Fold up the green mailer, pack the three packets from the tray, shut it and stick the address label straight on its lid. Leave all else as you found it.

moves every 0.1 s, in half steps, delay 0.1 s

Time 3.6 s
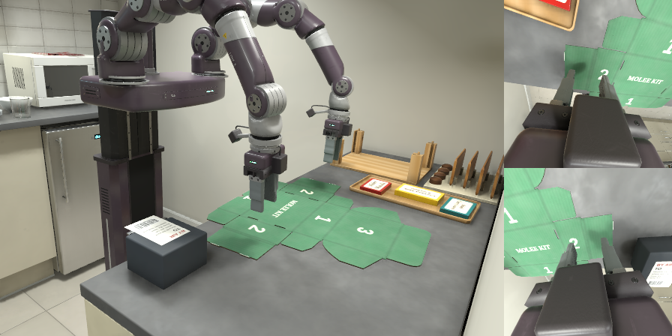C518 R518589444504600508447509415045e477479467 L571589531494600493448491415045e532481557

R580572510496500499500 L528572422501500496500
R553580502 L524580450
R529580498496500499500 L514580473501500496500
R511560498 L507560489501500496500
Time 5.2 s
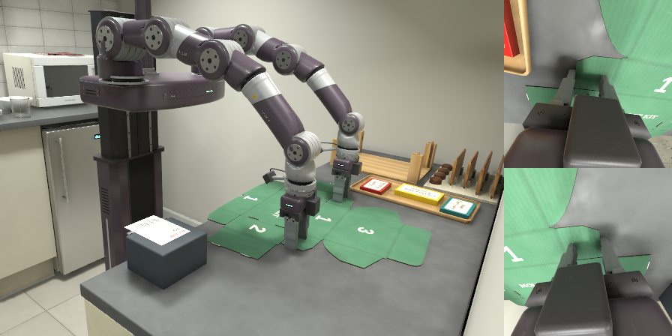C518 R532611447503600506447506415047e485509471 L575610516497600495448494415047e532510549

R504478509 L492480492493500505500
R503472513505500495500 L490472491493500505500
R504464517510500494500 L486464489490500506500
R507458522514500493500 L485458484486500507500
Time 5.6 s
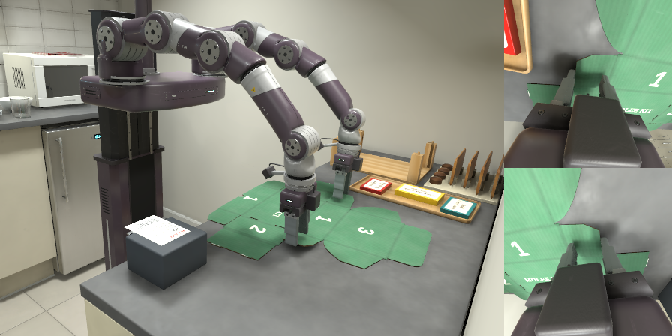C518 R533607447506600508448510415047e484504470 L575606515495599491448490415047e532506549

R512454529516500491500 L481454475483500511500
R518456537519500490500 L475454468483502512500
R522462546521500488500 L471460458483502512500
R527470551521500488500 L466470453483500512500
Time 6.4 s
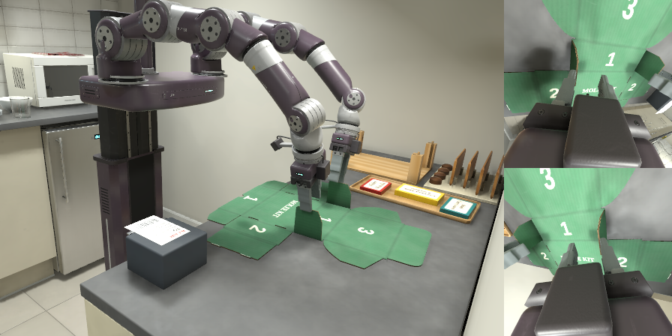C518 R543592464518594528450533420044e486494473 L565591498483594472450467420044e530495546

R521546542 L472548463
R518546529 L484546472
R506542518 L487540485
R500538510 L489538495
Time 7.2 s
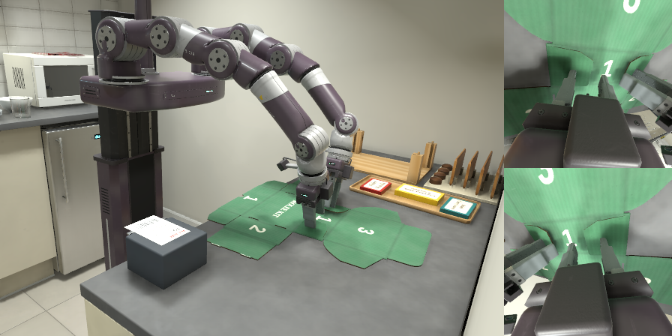C518 R547607471518594529450534420044e488509477 L560606492482594471450466420044e528510543

R483472476486500507500 L515474526514500493500
R468446454474500517500 L525446551524500485500
R447450443471500518500 L528448574527500481500
R427474444476500515500 L516472592526500483500
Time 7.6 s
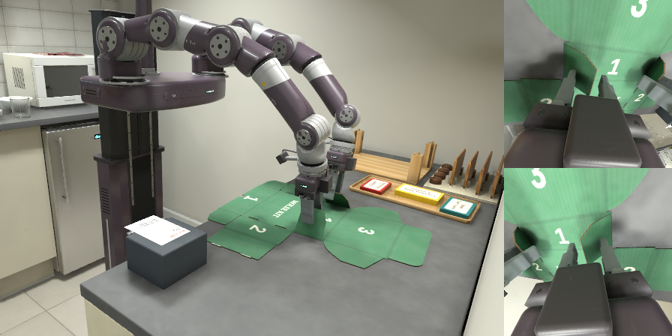C518 R543601464511598517449521417045e488501477 L564600498489598481448478417045e528502543

R410492481486500509500 L476492587516500491500
R402498523493500505500 L436498574
R395502540 L419502576504500499500
R392506535497500503500 L420504582
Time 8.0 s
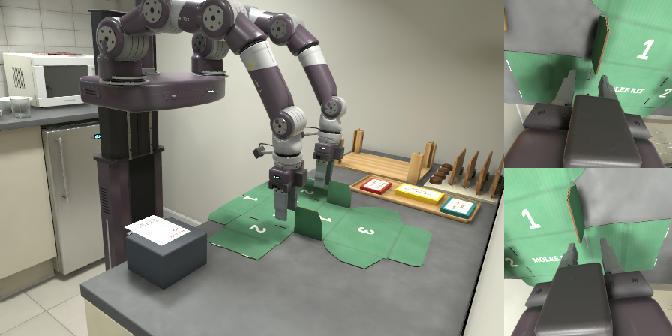C518 R524600463506599509448510415045e485487476 L558599515494599490448489416045e527488546

R391508528497500503500 L423508585502500498500
R391510526497500503500 L426510584504500499500
R391510526 L426510584504500499500
R395514527498500502500 L428512580504502499500
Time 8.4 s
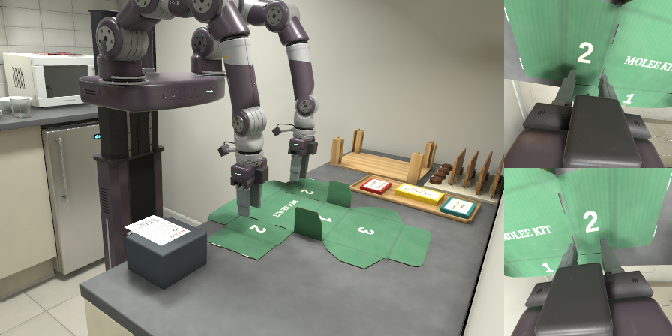C518 R502602469504600507448508415045e479479476 L542601533496600493448492415045e523479552

R413530523498500502500 L440528566
R434546518 L456546549
R463546510500500502500 L475546527
R487532503 L491532510
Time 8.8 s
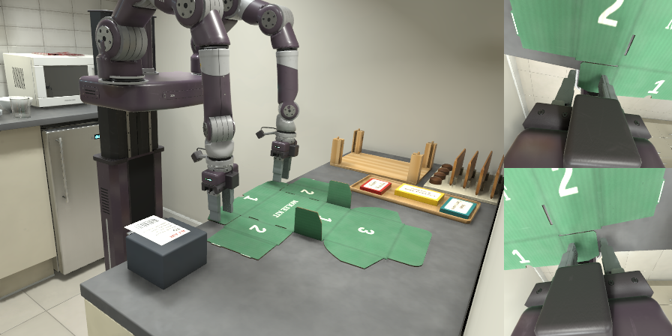C518 R485610473504600505448506415045e470484478 L531609546496600494447493416045e520484558

R498516502 L498516502
hold
hold
R505506507 L495504493
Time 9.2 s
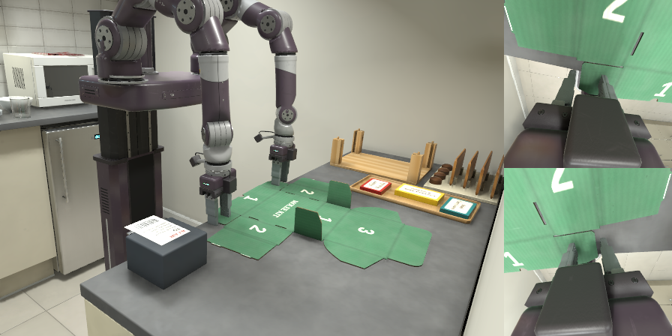C518 R485611473503600504447505415044e471485478 L531610546497600494447494416045e520485558

R509504514 L493504486500498502500
R511502517504500499500 L491504484
R511500515505500497500 L493502486495500503500
R508494508507500495500 L494496488493502505500
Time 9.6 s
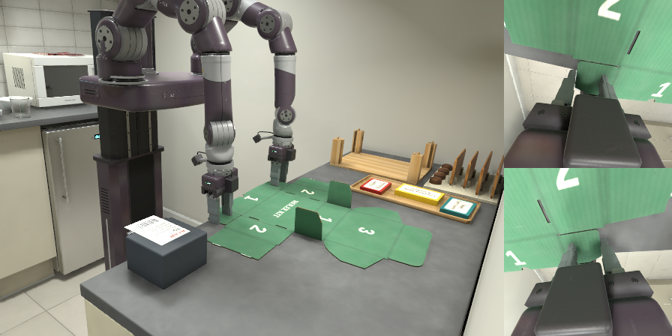C518 R486611475503600505447506415047e472485479 L530610544497600494448494415047e518485556

R507488506508500494500 L496488491492502506500
R506478508507500495500 L496478491
R504472511507500495500 L494472492493500505500
R507464514510500494500 L490464490490500506500
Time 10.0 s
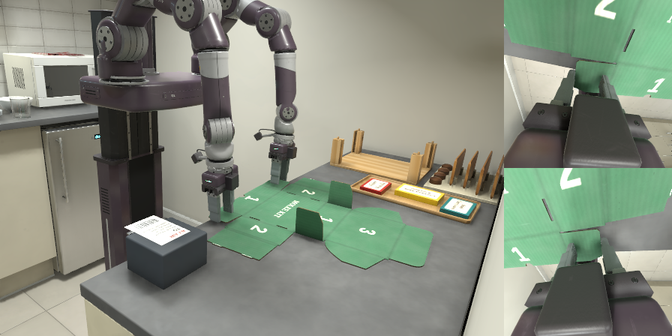C518 R487607475505600508448509415047e469482479 L530607544495600492448490415047e517482559

R510458521514500493500 L488458483488500508500
R514452528516500491500 L481454473483500511500
R519454535519500490500 L477454466481500512500
R525460545519500488500 L473460457481500512500
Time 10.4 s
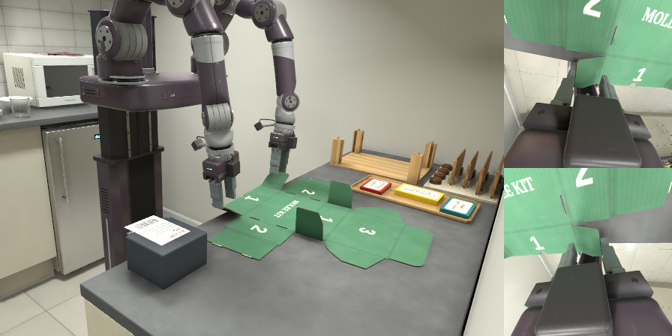C518 R489597479510598516448519416046e464475481 L527597540490598483449480416046e513475563

R529468552521500488500 L468468450481502512500
R532480557519500488500 L463480444483502512500
R534494559517500489500 L462494440483500511500
R534514559512500494500 L464514443488500508500
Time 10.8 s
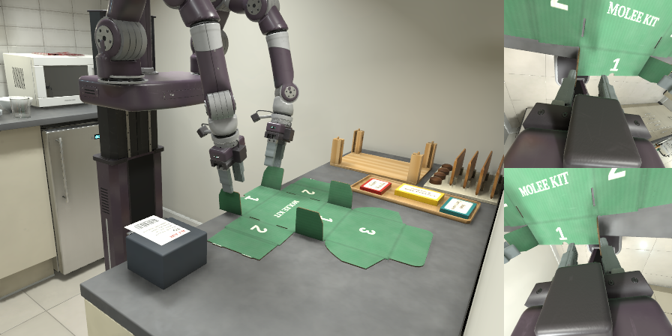C518 R495591489517595526450531419044e462472486 L521591530484595473450469419044e508472562

R533530555 L467530447
R525546543 L476548460
R522544528 L485546468
R511542517 L489542483498500502500
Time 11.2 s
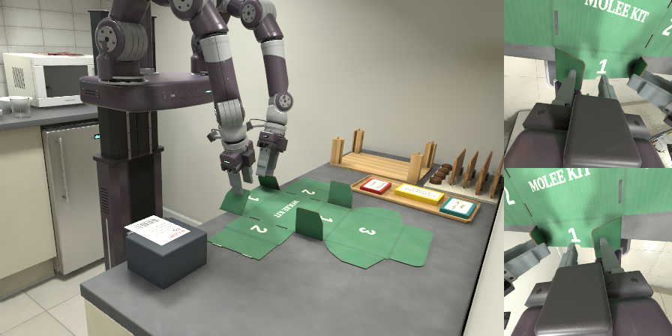C518 R501599498517594528450533420045e467480491 L516599521482594471450466420045e506480556

R502540511 L491538494
R499534506 L494534501
R498526502 L498526502
R498516500 L500516502
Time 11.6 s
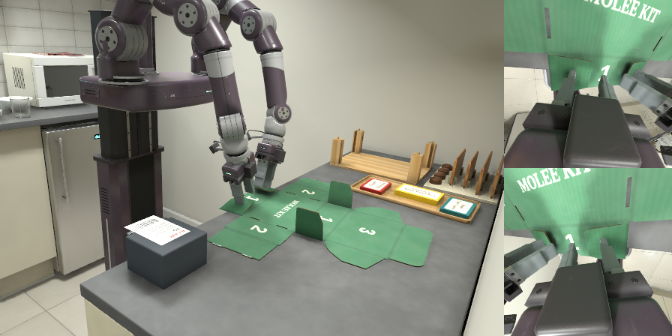C518 R501607499518594528450533420044e468487491 L515606520482594471451466420044e506487555

R497500495 L503500505502500498500
R485470476488500508500 L513472524514500493500
R469442454474498517500 L529446546524500485500
R457436437469492518500 L548452560527500481500
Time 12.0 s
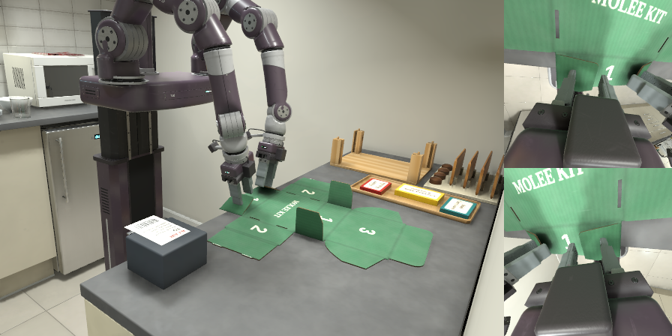C518 R498601494512597520449524417045e469479491 L518601525487597479449476418045e507480554

R450450433470482516504 L562478561526500485500
R463456455475462509500 L577494522516504491500
R483458484483446504511 L582500474507512495507
R492470498489438502500 L559500450501532494500
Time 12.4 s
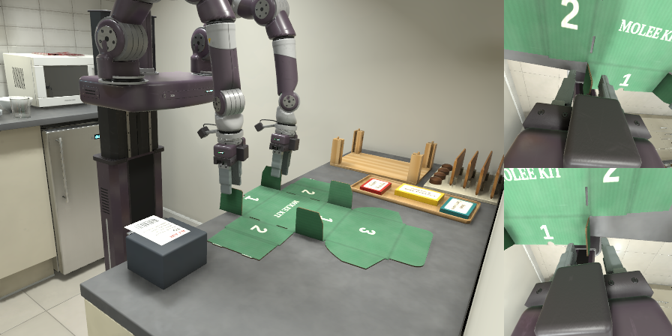C518 R492591485504600505471506405057e472466489 L534598529493599491445489418046e518476550

R493486503493436503508e516484504 L529500445499550494512e504510484
R493494505496434501500e514494501 L513500443498560491500e495518466
R495496503498436500509 L511500445500562492506
R498498502498436500500 L511502445499564494500
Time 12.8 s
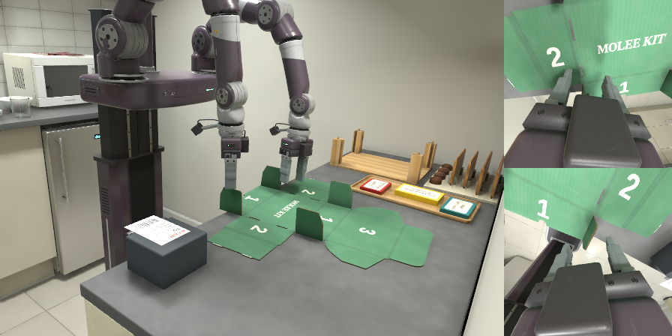C518 R491589485501600503518503402074e474464489 L538599517495600493416492447064e517480544

R500496500496438499508 L511502445497562493506
R498496502496436501500 L506504446495562495500
R497496503496436501509 L498504446495562495509
R497496503496438499500 L486508445495562495500
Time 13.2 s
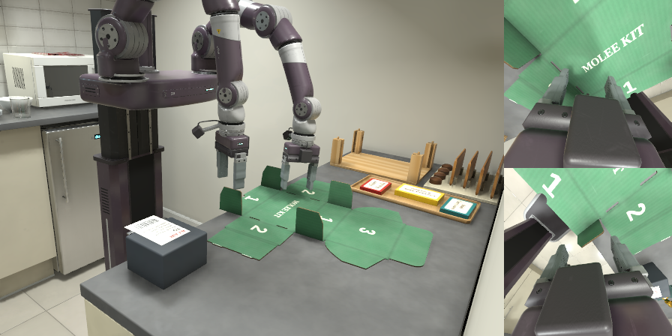C518 R491589485500600502556501417091e473464490 L540600507495600493401494485080e516484540

R497504503498440500503 L476510445493560496509
R498530502498454500500 L465514445490560498500
R500560500498470500500 L459518446488560497506
R502578498 L464530451490552498500
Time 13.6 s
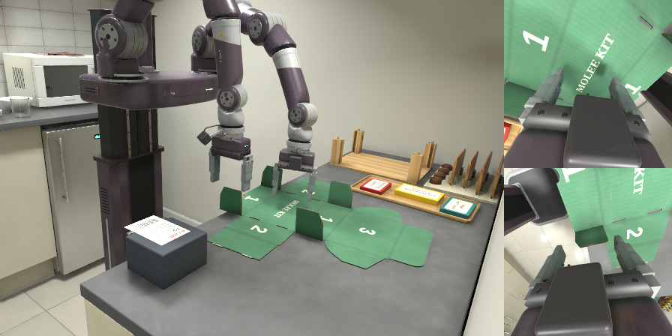C518 R491595485500600500584500446094e476469491 L533603493494599490406498535094e511491533

R502580500 L472542463492540498500
R500552502500500500500 L482546480496524499500
L493540494
R497496503 L498500502500500500500
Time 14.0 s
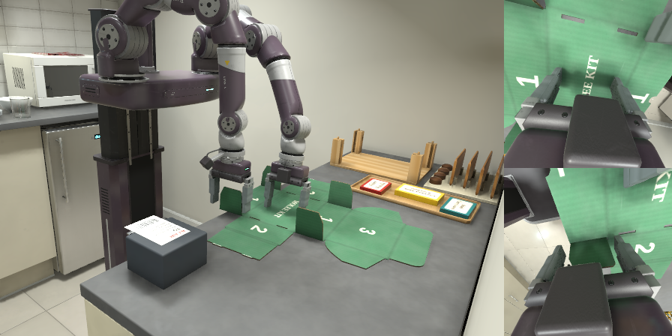C518 R491606485499600500586501448094e480480489 L530609488493599488414500552094e509497530

hold
hold
hold
hold
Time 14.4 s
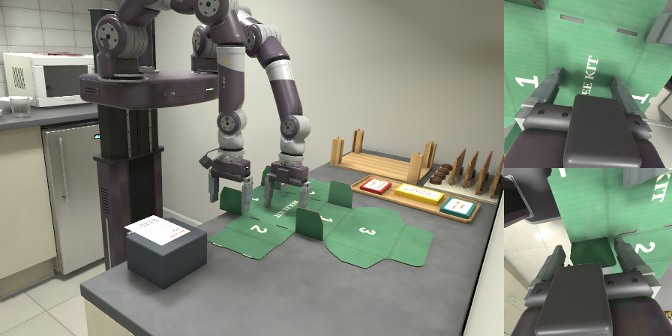C518 R491606485500600500585500448094e480479490 L529609488493599489415500552094e509497530

L500504502
R500498500 L498512502
R510498494 L498516502
R522498486 L498522502
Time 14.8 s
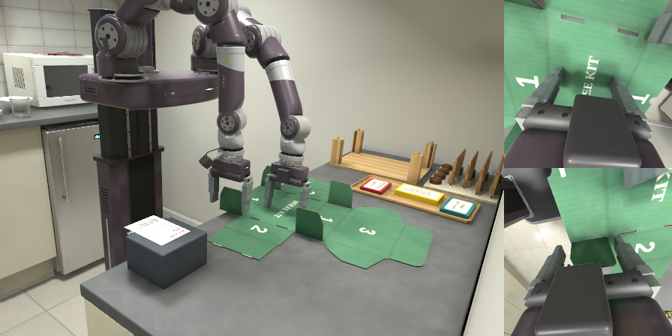C518 R492606485500600500585500448094e480480489 L529610488493599489414500552094e509498530

R524488485
R521474488
R524462487
R531456482
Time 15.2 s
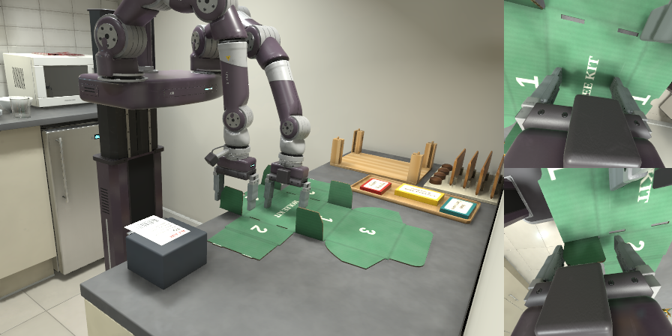C518 R495601483499600500585501448094e479476488 L529610488494599489414500552094e509498530

R540458476
R547464472
R550470470
R550478470498500498490
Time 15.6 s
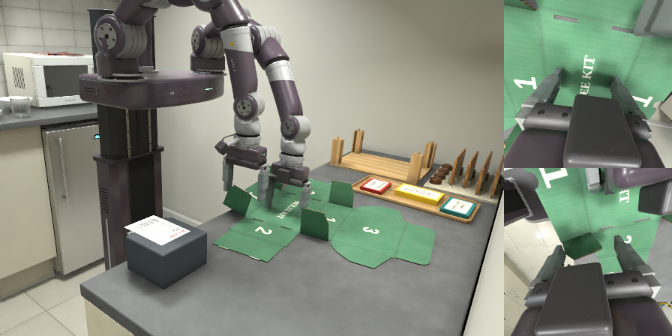C518 R503593478499600501585502448094e479472487 L530610488494599489414500552094e509499530

R545492473
R540496476498500498481 L495522505
R538500476
R536504477
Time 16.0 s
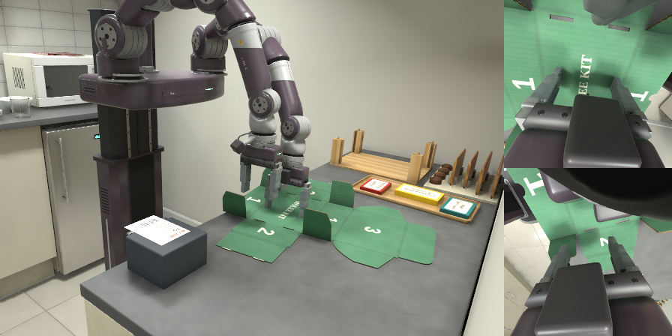C518 R512593472499600500585501448073e481474485 L530610488494599489414500552094e509498530

R524506487
R509510496
hold
R500502500
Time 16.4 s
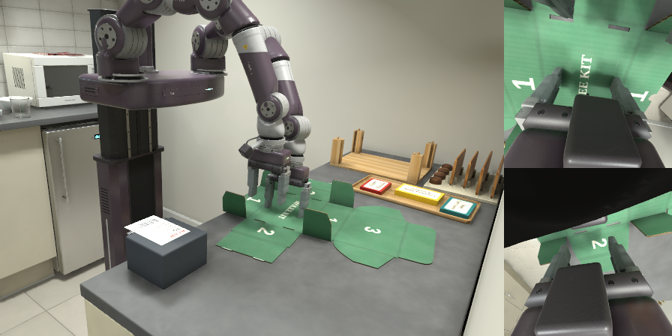C518 R515594471500600500585500448073e482477484 L530610488494599489414500552094e509498530

hold
L497516505
L501480513
L506440520
L512404517
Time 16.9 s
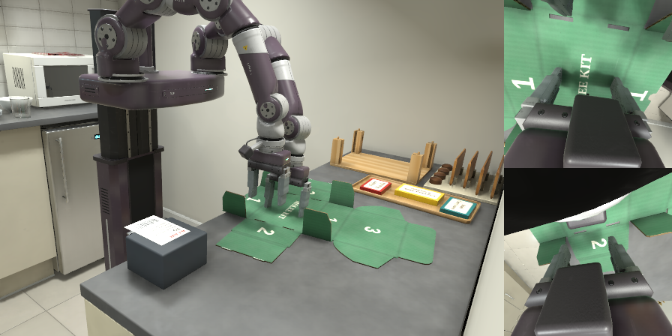C518 R515595470500600500585500448073e482477484 L530607489493599489414500552094e509492531

L509398525
L499408541506500499500
L487430557513502497500
L474474570517502496500
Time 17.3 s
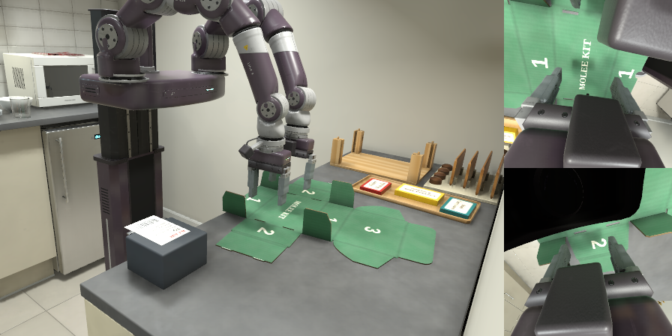C518 R515594471500600500585500448073e482477484 L531587495494599491414500552094e508474537

L467520571519502496500
L480562545513500497500
L496588516
L508598500
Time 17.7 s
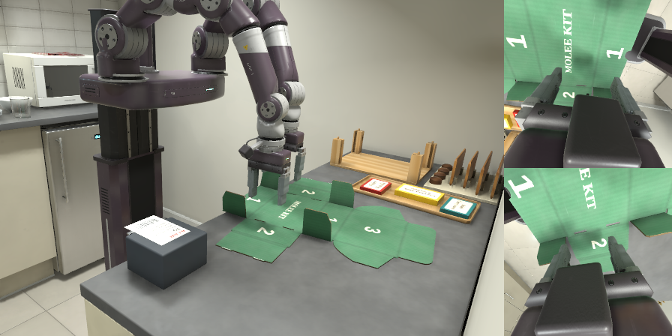C518 R515594471500600500585500448073e482477484 L527594506497600501415497552094e508480535

L514590493
L510564494
R502494500500500500509 L502540498
R519474488498500498500 L500522502
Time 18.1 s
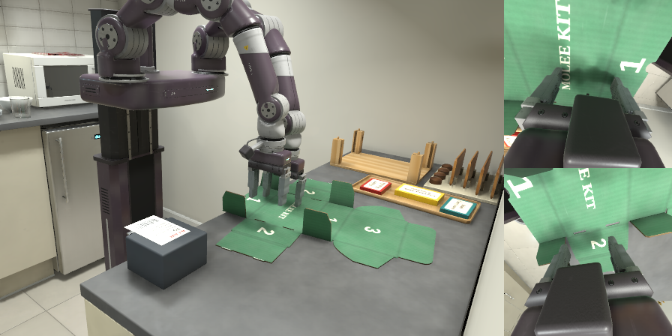C518 R515594470500600500585500448074e482477484 L529610505497600501415497552093e510492533

R546460471497500495505
R572468455497500493500
R586488448495500493505
R590502447494500490500
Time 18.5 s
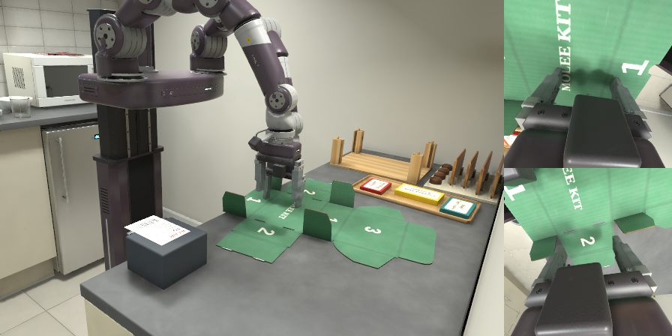C518 R526588464503600498585496448093e483479482 L529610505500600500415500552094e510492533

R583514451494500490500
R554542469
R524570487
R507586497498500498500
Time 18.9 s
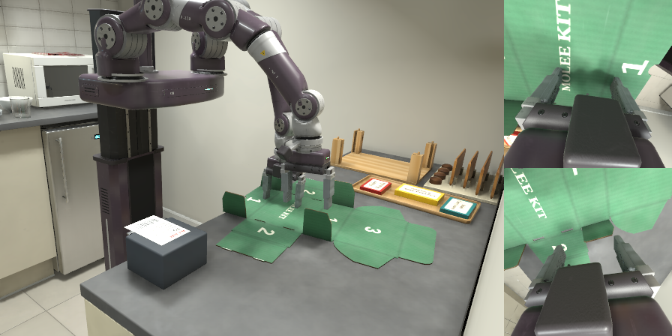C518 R539594456507600495585491448093e487494479 L529610505500600500415500552093e510492533

R500584500
R488566506
hold
L498518502
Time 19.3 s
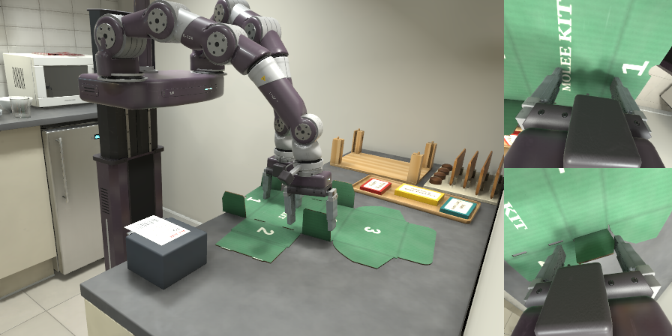C518 R542605454513599493584485448094e487502479 L529610505500600500415500552093e510492533

hold
R486514509
R495508503
R501500494 L498514500
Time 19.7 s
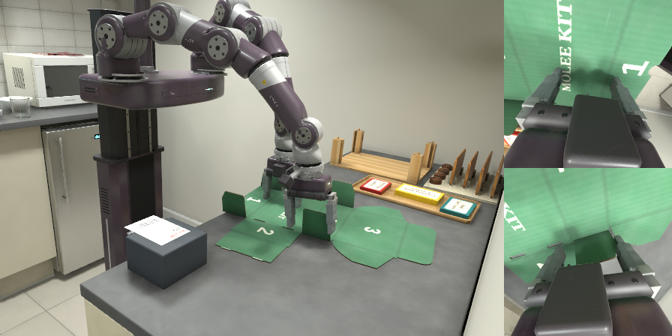C518 R542605454511599493584487448094e488504479 L529610505500600500415500552093e509492533

R474494480504494509500 L503490486501500506500
R441490470506490512500 L508468467496498507500
R419492496506492510500 L510466439490496508500
R410492527505496507500 L508480420484494509500
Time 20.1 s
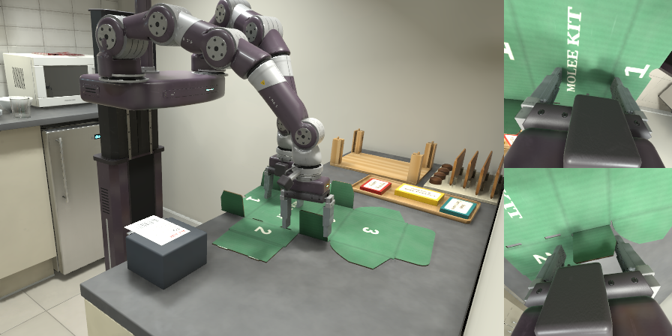C518 R535605450505600497587494451093e485498475 L531607500497600498414498551094e510491532

R410494545 L505506431484494507500
R411496547503500505500 L505522452487496503500
R416498546503500507500 L503528476
R414498544 L502526490496498501500
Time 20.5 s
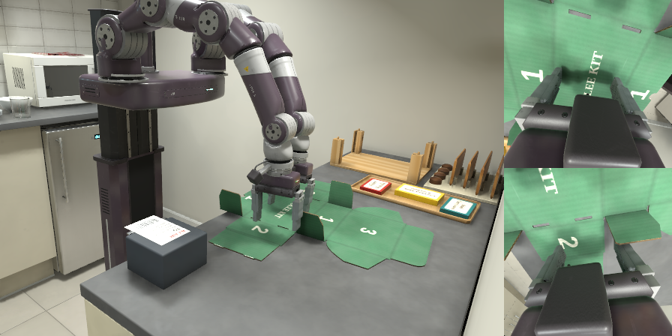C518 R519604457503600499588497452093e482488476 L532608488493599489413500549094e510497530

R414498544503500505500 L500522500
R421498541503500505500 L497528503
R451500526
R484502509 L497528503
